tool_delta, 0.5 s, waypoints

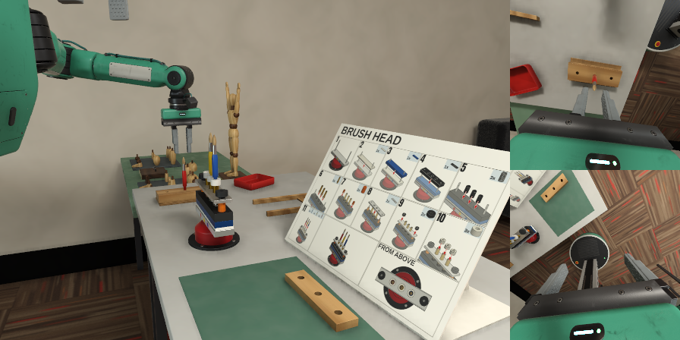R -162 -73 446, 0 100 0, -4 0 -100, 110. L -219 224 1196, 0 100 0, -94 0 -35, 27. Base. Camera 381, 0 24 97, 100 1 0

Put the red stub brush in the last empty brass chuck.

R500500500 L500498588500499501500 B500500500
